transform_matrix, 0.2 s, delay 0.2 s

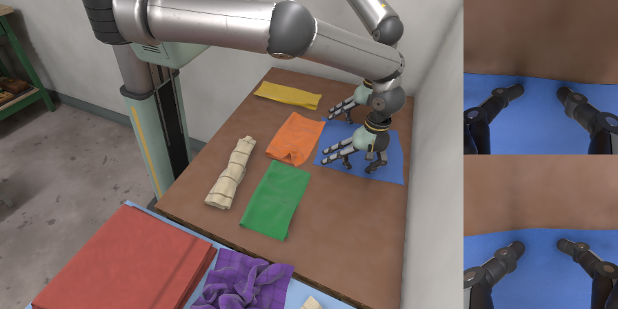R 642 -1 823, 2 -1 -100, -99 -13 -1, 36, tips 0 -28 145, 23 102 129, 0 26 146, -23 103 129. L 610 230 821, 2 0 -100, 99 13 2, 37, tips 0 28 145, 23 -103 129, 0 -27 147, -23 -103 129. Base. Camera 565 -669 1429, -33 63 -70, 89 45 -2
right matrix: 0.133 -0.991 0.016 0.642 -0.991 -0.134 -0.013 -0.001 0.015 -0.014 -1.000 0.823; gripper: 0.036; thumb: 0.000 -0.028 0.145; index: 0.023 0.102 0.129; middle: 0.000 0.026 0.146; ring: -0.023 0.103 0.129
left matrix: -0.133 0.991 0.025 0.610 0.991 0.133 0.003 0.230 0.000 0.025 -1.000 0.821; gripper: 0.037; thumb: 0.000 0.028 0.145; index: 0.023 -0.103 0.129; middle: 0.000 -0.027 0.147; ring: -0.023 -0.103 0.129
base: 0.000 0.000 0.000

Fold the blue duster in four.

right matrix: 0.133 -0.991 0.016 0.642 -0.991 -0.134 -0.013 -0.002 0.015 -0.014 -1.000 0.817
left matrix: -0.133 0.991 0.024 0.609 0.991 0.133 0.003 0.230 0.000 0.025 -1.000 0.816; middle: 0.000 -0.026 0.147; ring: -0.023 -0.102 0.129
